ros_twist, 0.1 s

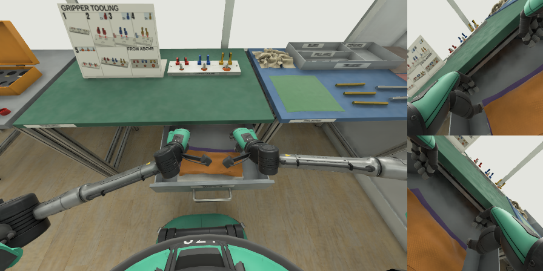R 441 -155 756, 26 -1 -96, 95 17 26, 29, tips 15 25 124, 21 69 125, 4 69 125, -12 69 121, -27 71 109. L 446 50 758, 27 -1 -96, -95 13 -27, 28, tips 15 -25 125, 21 -68 125, 4 -69 125, -12 -69 121, -28 -71 109. Base. Head -3 46. Camera 149 -4 1248, 57 -3 -82, -5 -100 1

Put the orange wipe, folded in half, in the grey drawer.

right_twist: {linear: {x: -0.008, y: -0.001, z: 0.006}, angular: {x: 0.00, y: 0.00, z: 0.00}}
right_gripper: {position: 0.029}
right_thumb: {thumb_x: 0.000, thumb_y: 0.000, thumb_z: 0.000}
right_index: {index_x: 0.000, index_y: 0.000, index_z: 0.000}
right_middle: {middle_x: 0.000, middle_y: 0.000, middle_z: 0.000}
right_ring: {ring_x: 0.000, ring_y: 0.000, ring_z: 0.000}
right_little: {little_x: 0.000, little_y: 0.000, little_z: 0.000}
left_twist: {linear: {x: 0.000, y: 0.000, z: 0.000}, angular: {x: 0.00, y: 0.00, z: 0.00}}
left_gripper: {position: 0.028}
left_thumb: {thumb_x: 0.000, thumb_y: 0.000, thumb_z: 0.000}
left_index: {index_x: 0.000, index_y: 0.000, index_z: 0.000}
left_middle: {middle_x: 0.000, middle_y: 0.000, middle_z: 0.000}
left_ring: {ring_x: 0.000, ring_y: 0.000, ring_z: 0.000}
left_little: {little_x: 0.000, little_y: 0.000, little_z: 0.000}
cmd_vel: {linear: {x: 0.000, y: 0.000}, angular: {z: 0.00}}
head: {pan: 0.00, tilt: 0.00}
